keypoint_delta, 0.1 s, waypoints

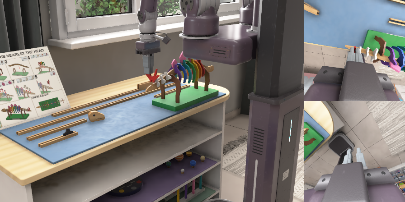R 528 272 1759, 0 100 0, 95 0 31, 16. L -20 360 1485, 0 100 -1, 69 1 72, 5. Base. Camera 1280, -1 31 95, 100 2 0

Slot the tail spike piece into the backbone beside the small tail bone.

R500500500 L500504500497499497505500504 B500500500
